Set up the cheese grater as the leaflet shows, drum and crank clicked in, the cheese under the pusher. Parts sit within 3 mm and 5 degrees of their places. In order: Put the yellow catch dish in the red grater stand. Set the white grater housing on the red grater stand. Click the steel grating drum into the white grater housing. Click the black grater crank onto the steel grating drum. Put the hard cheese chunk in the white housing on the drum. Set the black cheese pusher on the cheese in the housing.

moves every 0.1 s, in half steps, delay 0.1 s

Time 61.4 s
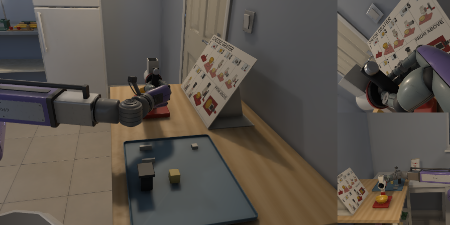C527 R492588479478505597598497522021t516526622i521563623m504562624r488561620l472558608e451590426

Rt500500499i500501500m500501499r500501500l500502500
Rt501500500i500501500m500502500r500502500l500502500
R500498490t501496500i500505500m500505500r500505500l500506500
R504500475t500493500i500509500m500510500r500509500l500511500
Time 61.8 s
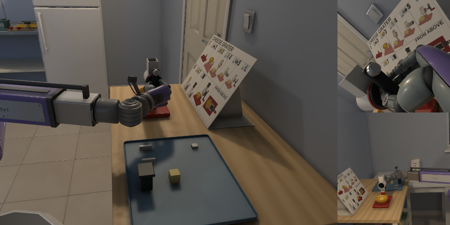C527 R492588478478505598598497522024t516525622i521564623m504564623r488563620l472560608e451590426

R509500457t499492500i500511500m500511500r500513500l499514500
R511500446t499491500i500511500m500512500r500513499l500513499
R511498446t499495501i500508500r500510499l501512498
R508498455r500505500
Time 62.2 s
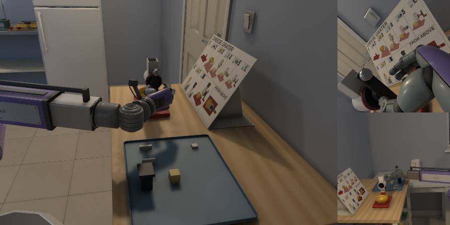C527 R494588470479505598598497522047t515515622i521577623m504578623r488578619l472576607e452590420

R505498472
Rt500501500
hold
hold
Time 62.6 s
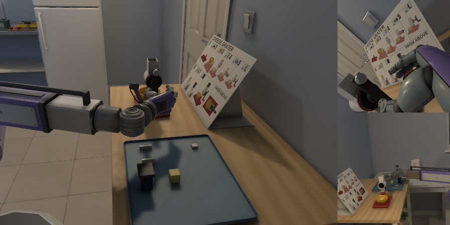C527 R495588465478505598598497522050t515515622i521580623m504580623r488581620l473582606e454590415

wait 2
R499500498t500497500i499504500m500496499r500499500
Rt500490501i497511499m500484494r500488497l500495501
Rt500482501i496518497m501468481r501469486l503476498
Rt500480500i495518496m501467473r503459471l507459485
Rt501485499i498512497m500478476r503466465l507462470
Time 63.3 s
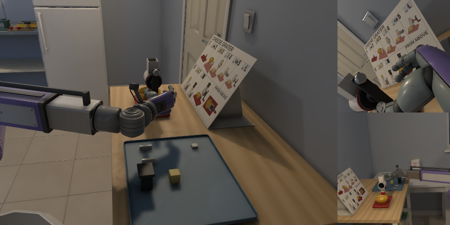C527 R495588465478505598598497522056t515505623i519591622m506562616r488566616l473573607e454590414

Ri498506498m500489486r502482474l505477472
Rt500497499i499502499m501496495r501494487l503492481
Rm501496494r501499495l502498493
R500498497497500500500t500501499i500499500r500500498l502498493
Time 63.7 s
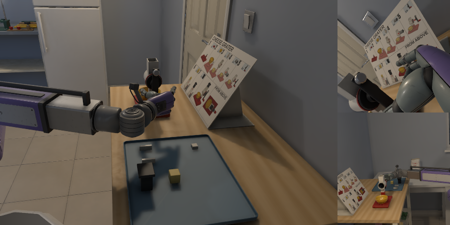C527 R495588465478505598598497522066t515490622i516603619m506539592r491532580l480534577e454590414

R502498479490500500500t500505500i499496502
R506498459480500497500t500508500i499493502
R509500437471500494500t500510500i499491502m500500499l501500499
R513500422464502491500t500511500i500492502
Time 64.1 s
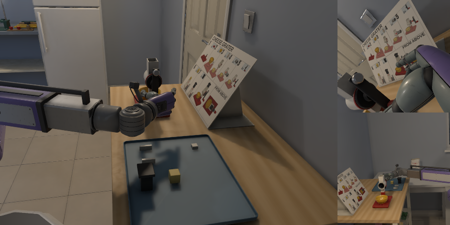C527 R495588461479512597598498522058t515495622i515599620m506536587r491532578l481532571e455587411

R516500415461502493500t500511500i500494501
R514500416461500493500t500504500i500494501
R514504419460500492500t500502500i500494501
R514506419460500492500t500501500
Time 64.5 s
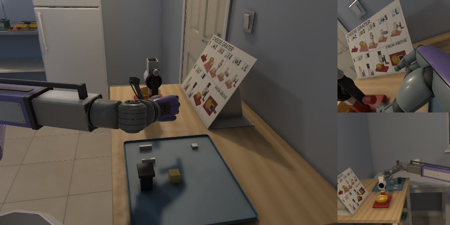C527 R499590444481537591598498522041t515507622i515590622m506536587r491532578l481532570e458577399

R514508419458502493500
R513512422458502493500t500502500
R515516424460500492500t500502500i500499500
R514518426461500493500t500499500i500496500l501500500
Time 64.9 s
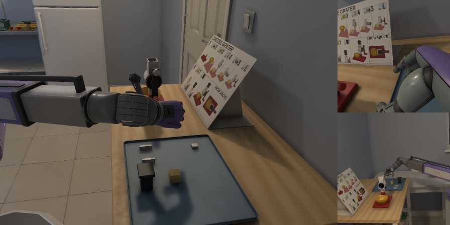C527 R502593427484562577598499521038t515508622i515586623m506536587r491532578l481532570e460568390

R513522425460500492500t500501500i500499500
R513524425458502493500i500501500
R513528425458502493500
R512528428460502492500
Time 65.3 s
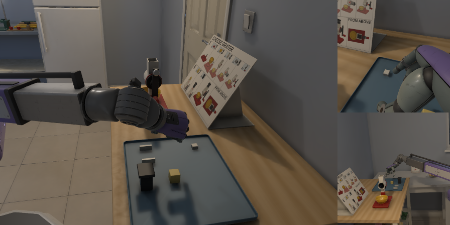C527 R505598411488581557598499521036t515510622i515584623m506536587r491532578l482532570e462564384

R512528433463500492500
R510524441467500494500
R508520453472500495500
R506514467479500495500
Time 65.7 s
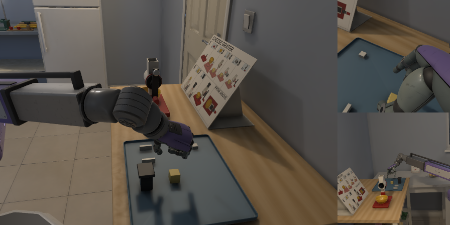C527 R508604397492594534598500521036t515510622i515585623m506536587r491532578l482532570e463563380

R503508483488500496500
hold
R498498501
hold
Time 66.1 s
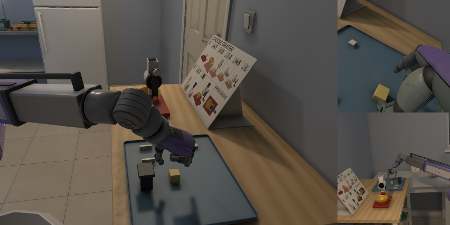C527 R509607392495597525598500521036t515510622i515585623m506536587r491532578l482532570e463563380

hold
hold
R500520503t500501500i500495500
R501540504t500504500i500491500
R501546504501500502500t500508500i500489500
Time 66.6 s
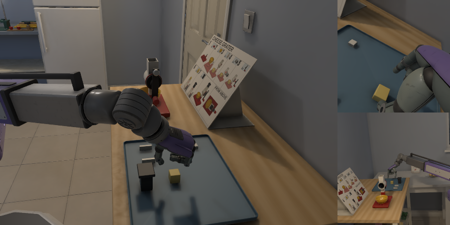C527 R509608392495597525598500521035t515510622i515584623m506536587r491532578l482532570e462564380

R500538503t500510500i500489500
R498530501t500508500i500489500
R498524501t500506500i500491500
R498514501t500505500i500497500
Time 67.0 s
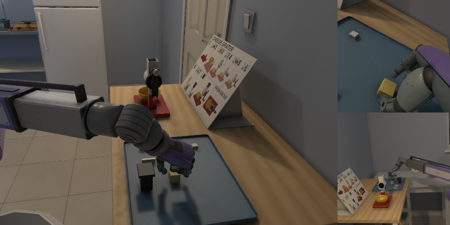C527 R509616392494596526598501521018t515520622i515570623m506536587r491532578l482532570e463572380

Rt500506500i500497500
Rt500504500
Rt500502500i500499500
Rt500504498i501495499m500500499r500499499
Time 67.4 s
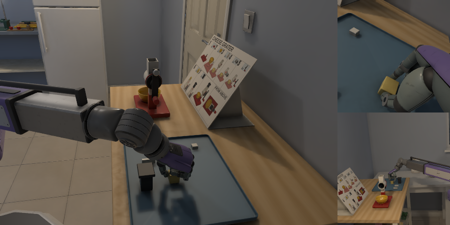C527 R509618393494596526598501521011t515525622i515566623m506536587r491532578l482532570e463573381

Rt500509497i501490498m500498496r501499496l501499497
Rm500498496l502499496
Rt501509498m500498496r500499496
Rm500498496r500499496l502500496
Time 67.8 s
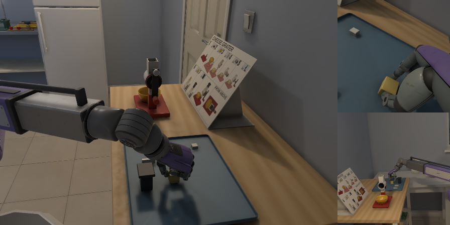C527 R509618393494597526598501521009t515526622i515564622m506535584r492531576l482531568e463573381

Rm500498496r500499496l501499496
Rm500499496r500499496l501499496
Rm500499496r500499496l501500496
Rm500499496r500499496l501500497
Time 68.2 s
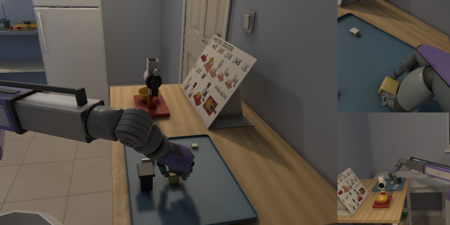C527 R509618393494597526598501521008t515526622i515564622m507533578r492529571l483530562e463573381

Rm500499496r500499496l501500497
Rm500499496r500499496l500500498
R498484501500506500500
R498458501500514500500m500500497r500500497l500501499
R496430508499524498500
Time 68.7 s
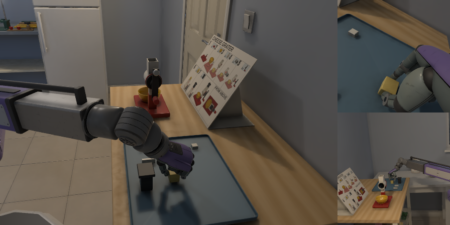C527 R509616393495596526598501518007t515526622i515564622m507532573r492528566l483530558e462572381

R494410519499532498500
R489406540500538500500m500501498r500501497
R485414562500540500500
R481426580500538500500
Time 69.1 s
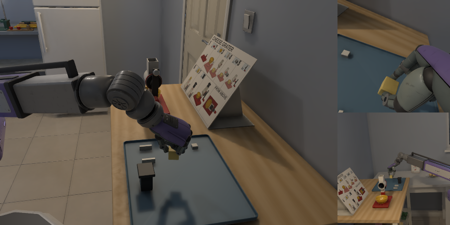C527 R508599398501597526600500495008t515526622i515564622m507533570r492529564l483531557e458559389

R479436591500538500500
R478440597500538500500
R478442597500538500500
R478440597500538500500
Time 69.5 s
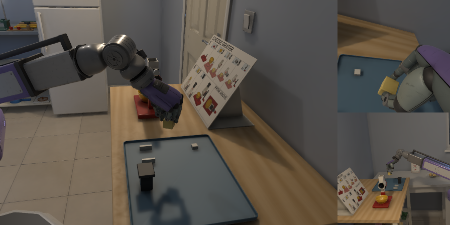C527 R504586416508597524595500469008t515526622i515564622m507533570r492529564l483531557e450548411

R478440597500538500500
R478440597500536500500
R479440598500538500500
R479442598501538502500
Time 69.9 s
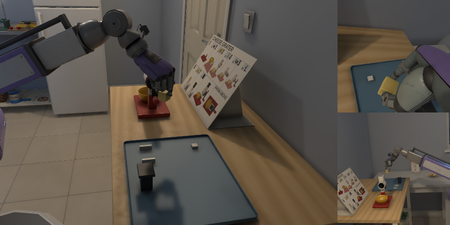C527 R500574435514597521584500445008t515526622i515564622m507533570r492529564l483531557e445539434

R479442598503538500500
R479448598502536499500
R477454602500538500500
R478464604501538502500
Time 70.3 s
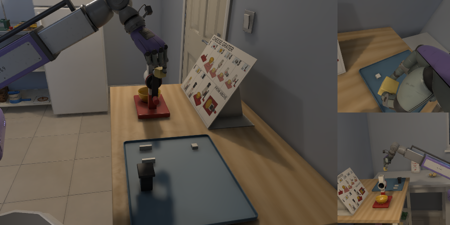C527 R496564455520597517566500425008t515526622i515564622m507533570r492529564l483531557e443529457

R479476598501536502500
R481486594501534502500
R481494592501532502500
R480502590501530502500
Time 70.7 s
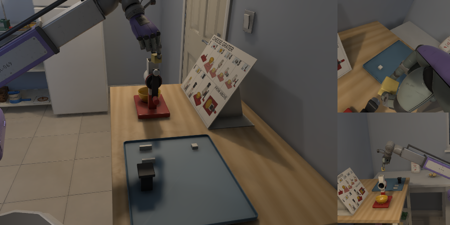C527 R491559475523597512545500411008t515526622i515564622m507533570r492529564l483531557e443524481

R481508587500530500500
R484508578500526500500
R487508561501520502500
R492506537501514502500
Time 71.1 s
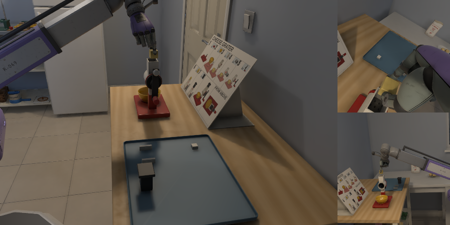C527 R488560492525596507527500404008t515526622i515564622m507533570r492529564l483531557e445524501

R496502515
hold
hold
hold
hold
